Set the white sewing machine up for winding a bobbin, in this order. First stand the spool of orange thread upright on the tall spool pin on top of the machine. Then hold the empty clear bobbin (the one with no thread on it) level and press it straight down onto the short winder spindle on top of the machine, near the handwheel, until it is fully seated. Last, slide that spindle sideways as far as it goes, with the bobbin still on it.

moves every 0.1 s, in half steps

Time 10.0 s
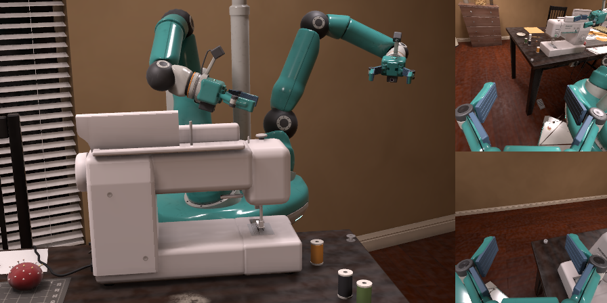C513 R514559618595530488489495401096e463515692 L617559720468524408405493531096e568520770

R500498500500500500460 L500498500
R508502491498500505460
R521510480491500511460
R536520469484498522460
R549528458479498531460
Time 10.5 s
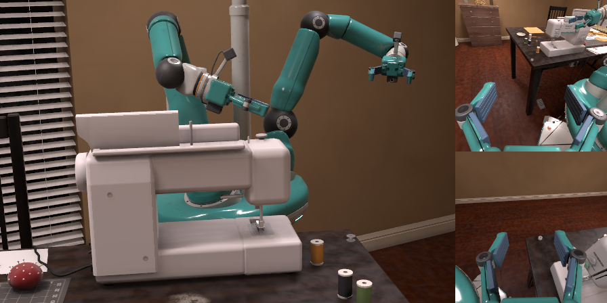C513 R519562613591540486491486401061e455516689 L617559720468524408405493531096e568520770

R558532453473496539469
R563536451469494546500
R563534449467492552500 L500498500
R561530450469488551500
R556530449471486550500
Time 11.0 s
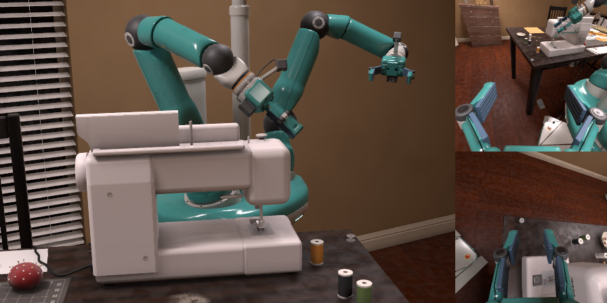C513 R534571602571567480509463408038e444518665 L617559720468524408405493531096e568520770

R551532446471484552500
R546536442475482555500
R538538438479478556500
R530542435482476557500
R523544431486474558500
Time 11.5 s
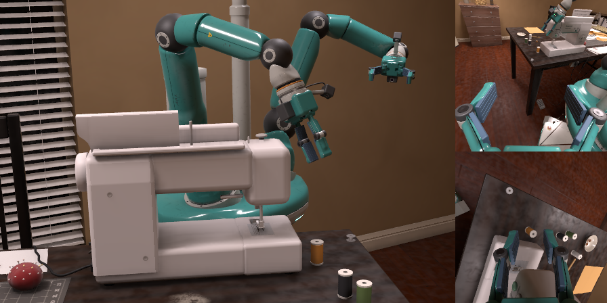C513 R546582584532591473550460423038e466517641 L617559720468524408405493531096e568520770

R513548428488474559500
R501554428492474558500
R492560433495474554500
R484566442500476549500
R483566457502480542500
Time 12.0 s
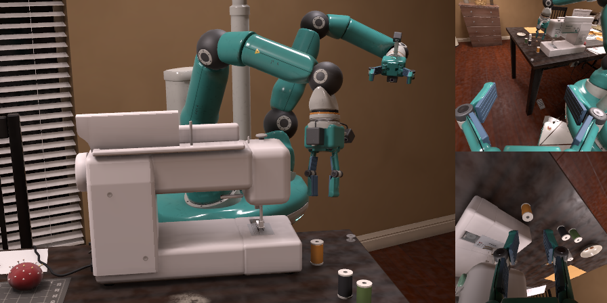C513 R545598567491596472579490440038e491526625 L617559720468524408405493531096e568520770

R485558474502486531500
R489542487502490518500
R492520496
R496504501
hold
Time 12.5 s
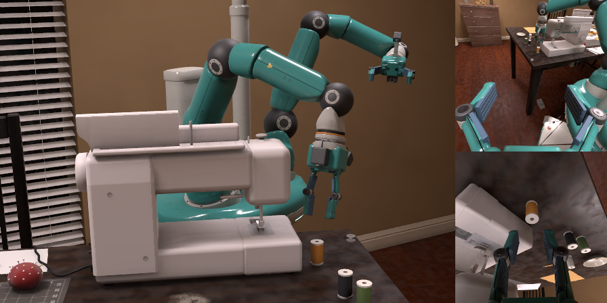C513 R544606564482595473583500445038e497531620 L617559720468524408405493531096e568520770

hold
hold
hold
R500496500
R500494500
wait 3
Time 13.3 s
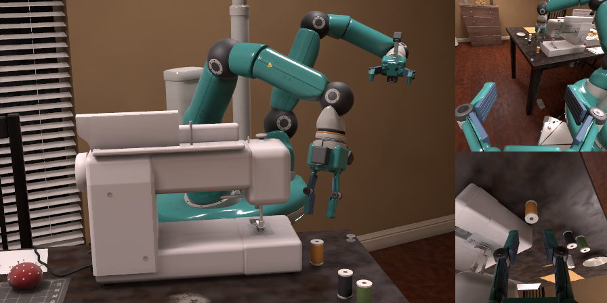C513 R544606564482595473583500445038e497531620 L617559720468524408405493531096e568520770

R497516497
R496534493
R495550491
R495554491
R493552492
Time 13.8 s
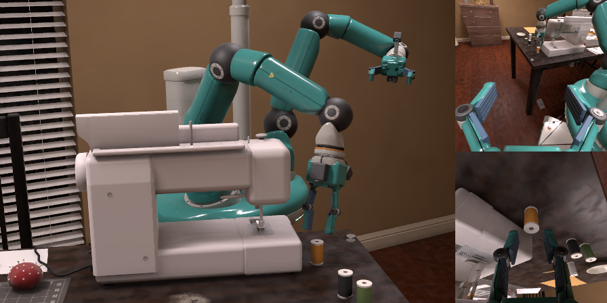C513 R543615562482595473583500445038e499534617 L617559720468524408405493531096e568520770

R494544494
R496534495
R497524497
R497512499
hold
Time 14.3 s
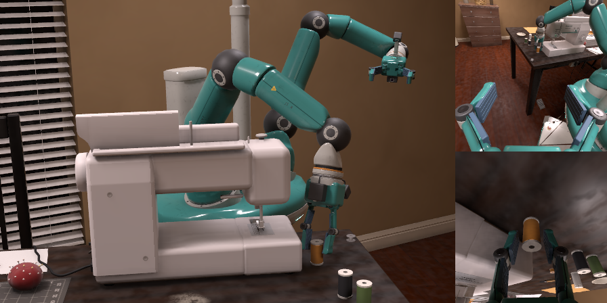C513 R542624561482595473583500445038e500537614 L617559720468524408405493531096e568520770

hold
hold
R501498502500500500483
hold
hold
hold
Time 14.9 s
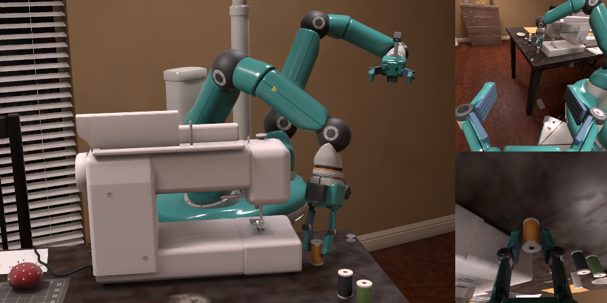C513 R542624561482595473583500445026e500537614 L617559720468524408405493531096e568520770

hold
hold
R498486501
R500468500
R505448502
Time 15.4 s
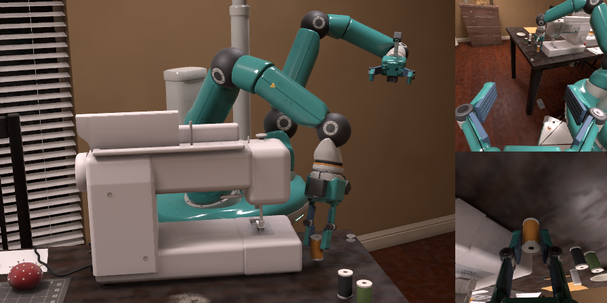C513 R542620561482595473583500445025e499536615 L617559720468524408405493531096e568520770

R512434511
R518422517
R524408521
R522400526
R517392526501498502500
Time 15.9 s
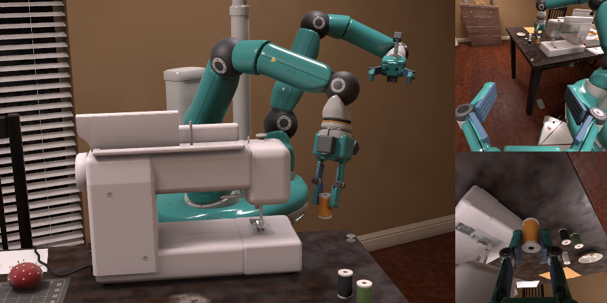C513 R548598566482595473583500445025e499531621 L617559720468524408405493531096e568520770

R507390525501494502500
R498390524500492500500
R484392522500490500500
R472394518500488500500
R458396512500488500500
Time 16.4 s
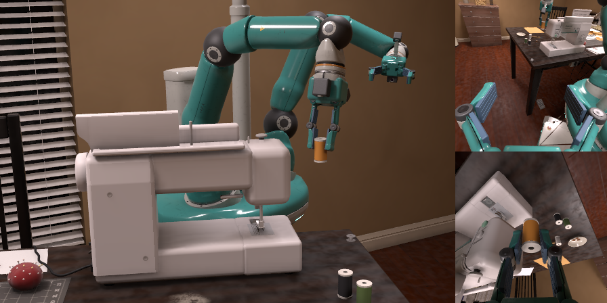C513 R544569572485594471588500453025e495525628 L617559720468524408405493531096e568520770

R448400509500488500500
R436408505501486502500
R427416502501486502500
R416424497500486500500
R411430493500486500500
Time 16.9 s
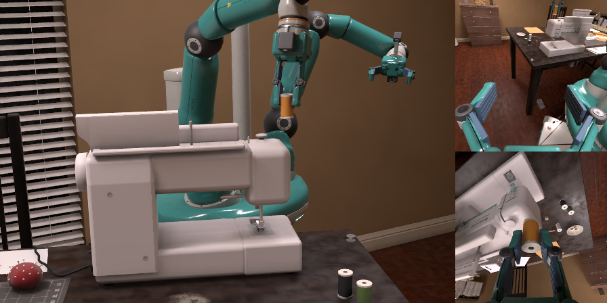C513 R525547572489595470594500465025e484520633 L617559720468524408405493531096e568520770

R406440490500486500500
R402448487501486502500
R399456484501488502500
R395464479498488501500
R397474476498488501500
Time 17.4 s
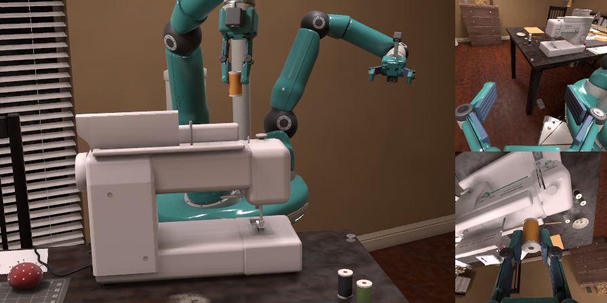C513 R499535568493595468597500476025e471518636 L617559720468524408405493531096e568520770

R400484473498488501500
R411498469499490503500
R428510468499494503500
R450520471501496502500
R472526474500496500500
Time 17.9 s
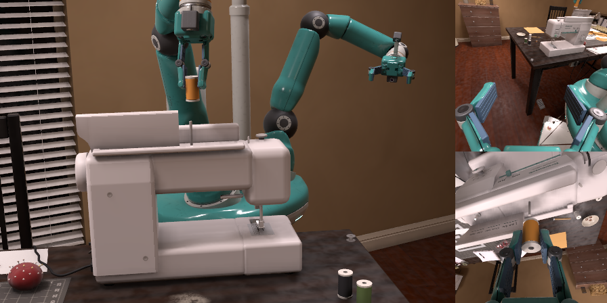C513 R480537560494595468599500483025e464519638 L617559720468524408405493531096e568520770

R489522480
hold
hold
hold
hold
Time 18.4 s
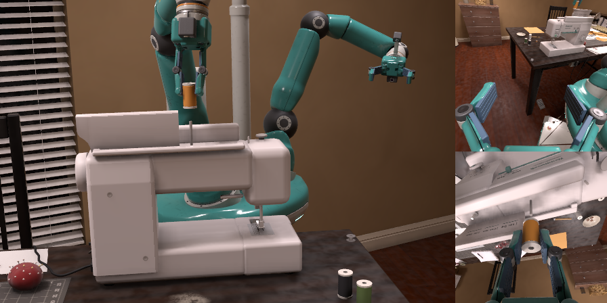C513 R479540558495594467599500484025e463519637 L617559720468524408405493531096e568520770

R499508498
R501518497
R501520497
R500516500
R498514501
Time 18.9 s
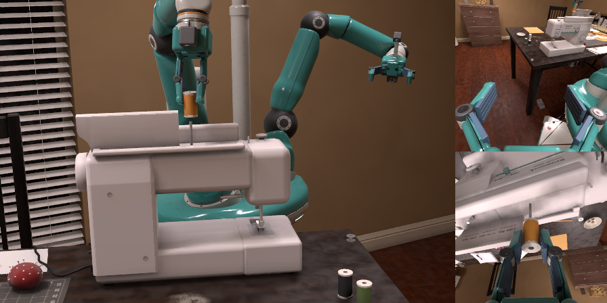C513 R479544558495594468599500484025e462518639 L617559720468524408405493531096e568520770

R498512501
R500514500
R500516500
R500524500
R498530501
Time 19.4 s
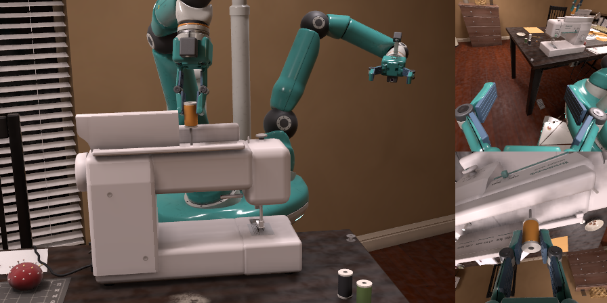C513 R479550557495594468599500484025e461518641 L617559720468524408405493531096e568520770

R498534501
R500534500
R501528502
R501520502
R498512501
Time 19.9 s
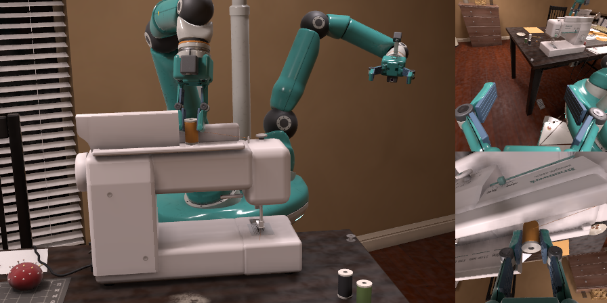C513 R479558558495594467599500484025e459517643 L617559720468524408405493531096e568520770

R498508501
R500504500
hold
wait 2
R500498500500500500511
hold
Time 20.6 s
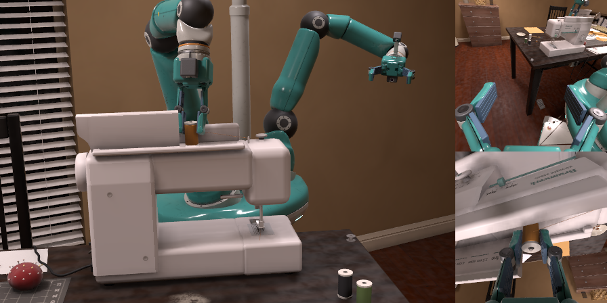C513 R479559558495594467599500484025e459517643 L617559720468524408405493531096e568520770

hold
hold
R498494501
R499478504
R501460508
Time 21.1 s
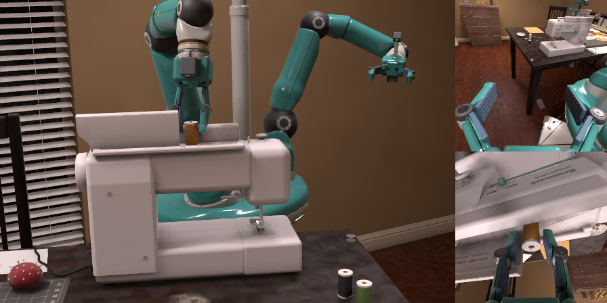C513 R479557558495594467599500484036e459517643 L617559720468524408405493531096e568520770

R503452509
R506456511
R517466518
R531476529
R547486543
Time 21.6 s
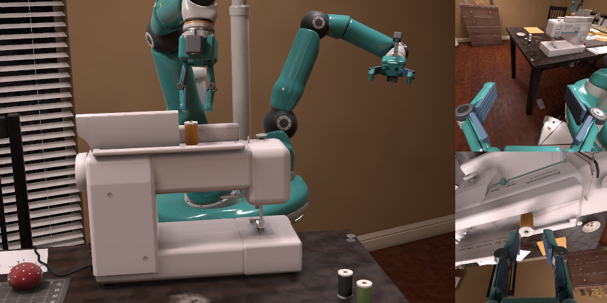C513 R483548562495594467599500484036e460517643 L617559720468524408405493531096e568520770

R561498553500498500500
R574510561500496500500
R583518564502494499500
R587528563502490499500
R588538559502484499500
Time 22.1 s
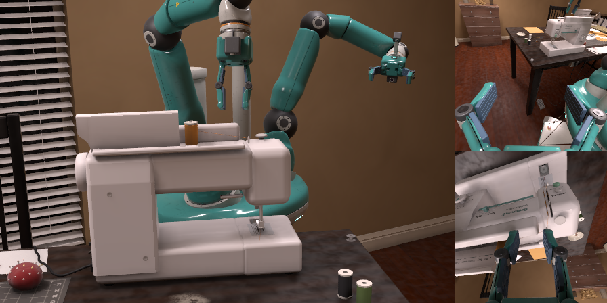C513 R503551578495594467599501488036e458516647 L617559720468524408405493531096e568520769

R586548553504480499500
R584554547504478499500
R583564539502478499500
R582572529502478499500
R578578518501476497500
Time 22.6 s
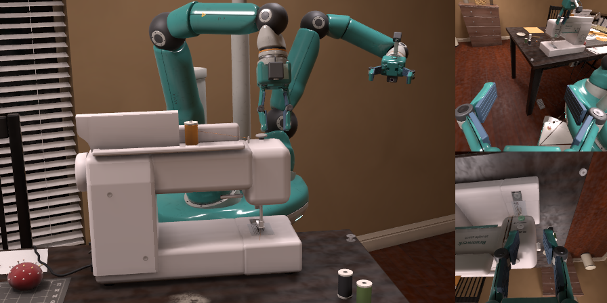C513 R525567589501595468600501507036e463516645 L617559720468524408405493531096e568520769

R575582510501476497500
R572586507501476497500
R573586503501476497500
R573584503499476498500
R575582502500478500500
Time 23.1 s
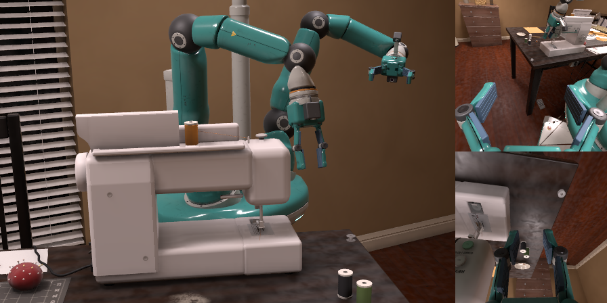C513 R545589591509595469596501529036e476518638 L617559720468524408405493531096e568520770

R574582506499480498500
R572580507499480498500
R561576506499484498500
R548568505499488498500
R530558502499492498500
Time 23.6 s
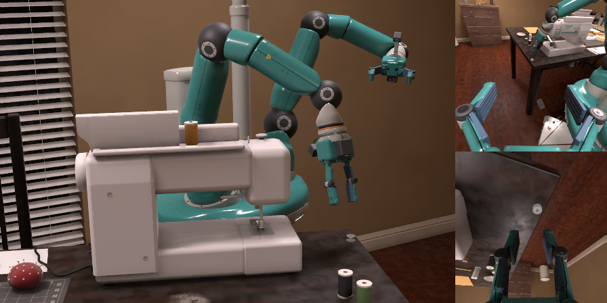C513 R562610593513595471590501543036e493523631 L617559720468524408405493531096e568520770

R516546499
R508526497
hold
hold
hold
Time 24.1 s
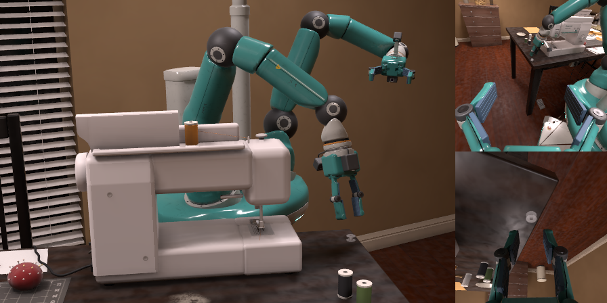C513 R565617593514595471590500544036e497525629 L617559720468524408405493531096e568520770

hold
R501514496500500500496
R504532492
R506544492
R504544492
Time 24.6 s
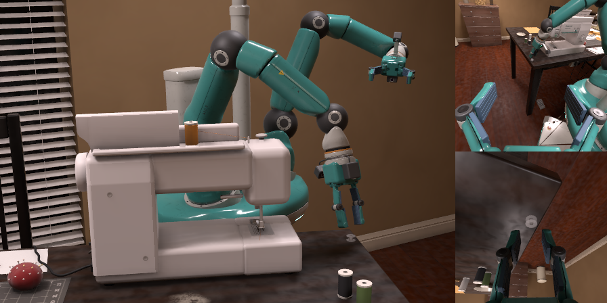C513 R565623592514595471590500544032e500528626 L617559720468524408405493531096e568520770

R502536495
R501524497
R500512500
hold
hold
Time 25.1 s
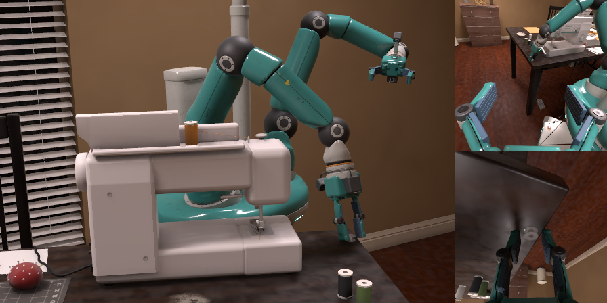C513 R566629591514595471590500544032e503530624 L617559720468524408405493531096e568520770

hold
R500496500500500500481
hold
hold
hold
hold
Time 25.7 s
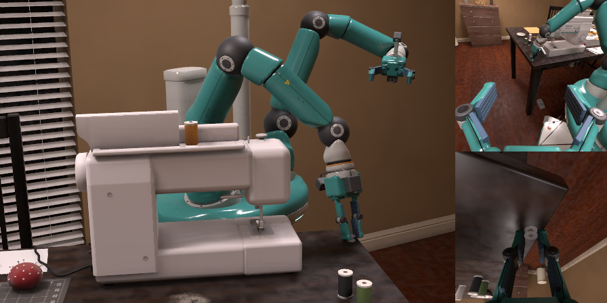C513 R566629591514595471590500544019e503530624 L617559720468524408405493531096e568520770

hold
R498488501500500500494
R497468499
R491448499
R477436500
R457430498
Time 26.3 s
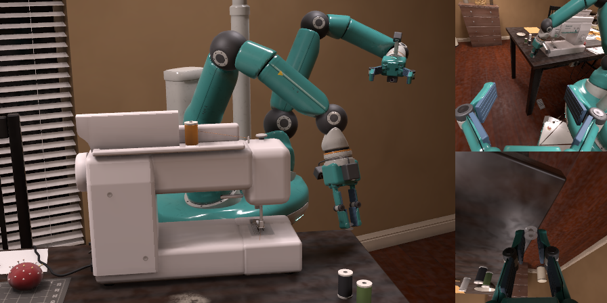C513 R564620590514595471590500544019e497526627 L617559720468524408405493531096e568520770

R435426497
R422426499
R416426501500500500500
R412428503500502500500
R410428503501504502500
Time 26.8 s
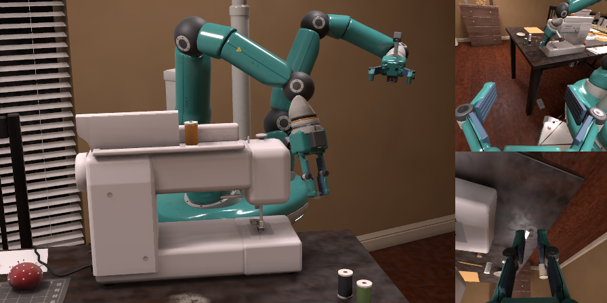C513 R544601590515594470590499544019e475518636 L617559720468524408405493531096e568520770

R410430503501506502500
R410430503501508502500
R410430501501508502500
R409428500501510502500
R410430495501510502500
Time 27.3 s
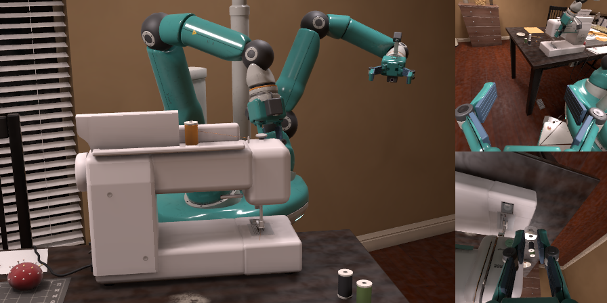C513 R520583591513594470592500538019e455516650 L617559720468524408405493531096e568520770

R410432491501510502500
R408432485500512500500
R407434481500512500500
R405438476501512502500
R406440471501512502500
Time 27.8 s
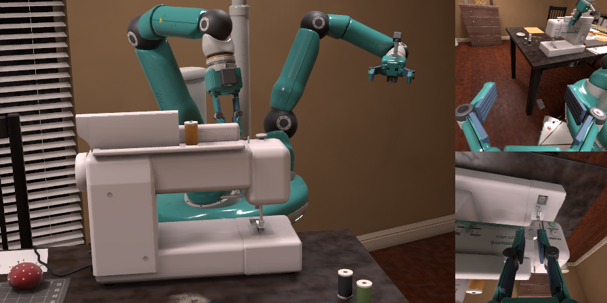C513 R496566587510595469596499529018e446517661 L617559720468524408405493531096e568520770

R406442467501512502500
R405446465501512502500
R404452461498512501500
R404456455498510501500
R405460450499510503500
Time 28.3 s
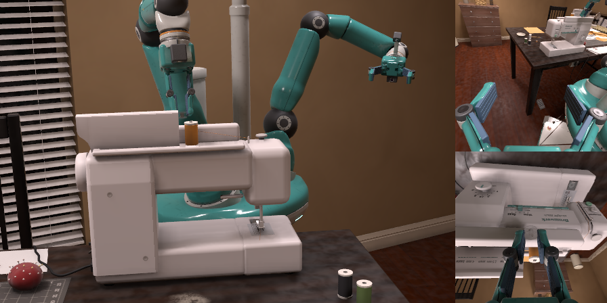C513 R471552578508595468598498520018e452515664 L617559720468524408405493531096e568520770

R403464446499510503500
R406472441501510502500
R411482438501508502500
R424498437499508503500
R442512442498506501500
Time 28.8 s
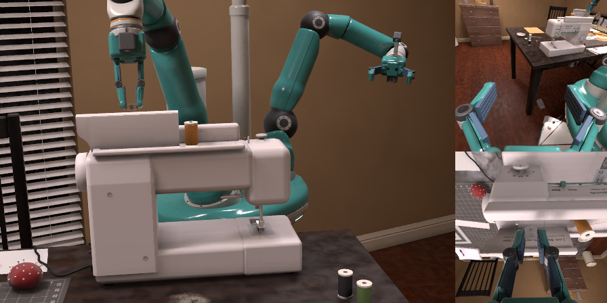C513 R449546564505595468599499513018e457516647 L617559720468524408405493531096e568520770

R462522452
R481528464
R494522477
R499510490
hold
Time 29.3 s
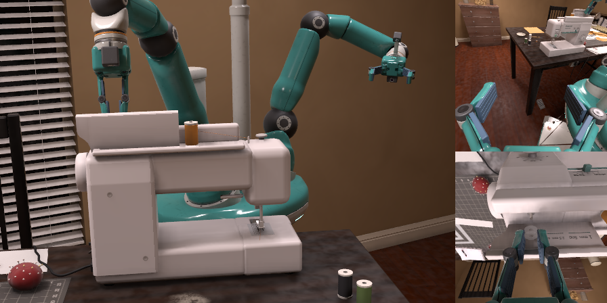C513 R442552554504595468599499511018e456519639 L617559720468524408405493531096e568520770

hold
hold
R503508501
R503518501
R501522502
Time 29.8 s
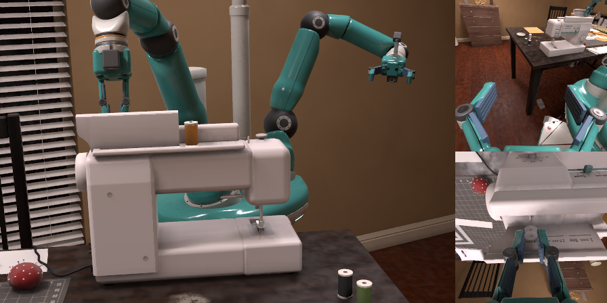C513 R443554554504595468599499511018e456519640 L617559720468524408405493531096e568520770

R501518502
R500514500
R500508500
R500508500
R498508501
